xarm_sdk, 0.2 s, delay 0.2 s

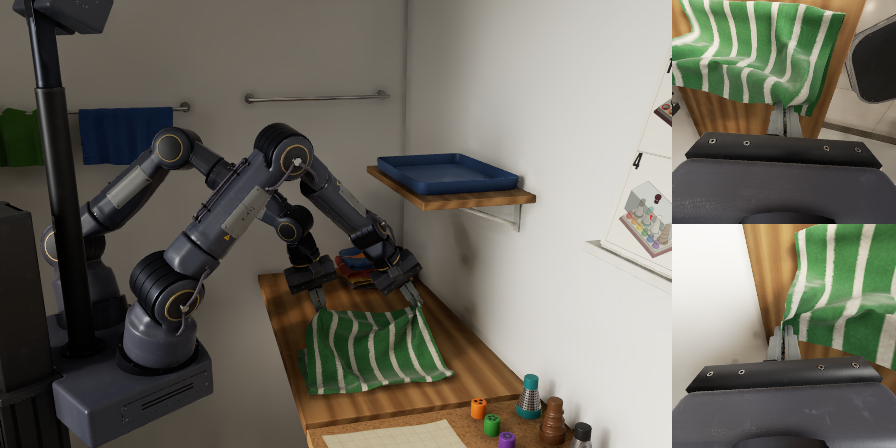R 615 -376 146, 49 -27 -83, -70 45 -56, 2. L 429 -244 143, 25 -11 -96, -81 52 -27, 2. Base. Camera -507 -1202 729, 69 67 -27, 69 -72 -1
right.set_servo_cartesian([615.5, -375.7, 145.6, -146.1, 2.1, -121.7])
right.set_gripper_position(15)
left.set_servo_cartesian([429.2, -244.2, 143.4, -164.6, 2.3, -122.2])
left.set_gripper_position(14)
base.move(0.0, 0.0, 0.0)

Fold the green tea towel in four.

right.set_servo_cartesian([592.1, -413.7, 177.3, -140.6, 3.6, -119.9])
right.set_gripper_position(5)
left.set_servo_cartesian([408.8, -281.3, 180.5, -160.0, 4.6, -121.5])
left.set_gripper_position(0)
